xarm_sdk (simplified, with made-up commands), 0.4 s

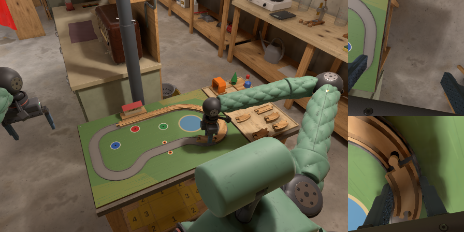R 559 -221 48, 0 0 -100, -97 26 0, 39. L 618 485 362, 0 0 -100, -1 100 0, 110. Base. Camera -121 265 965, 67 -29 -68, -41 -91 -2
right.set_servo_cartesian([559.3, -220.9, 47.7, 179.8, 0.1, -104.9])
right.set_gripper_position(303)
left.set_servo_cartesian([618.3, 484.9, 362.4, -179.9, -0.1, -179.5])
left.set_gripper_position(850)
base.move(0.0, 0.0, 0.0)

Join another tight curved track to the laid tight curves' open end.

right.set_servo_cartesian([559.7, -221.6, 43.7, 180.3, 0.0, -105.4])
right.set_gripper_position(195)
left.set_servo_cartesian([618.3, 484.7, 362.5, -179.9, 0.0, -179.5])
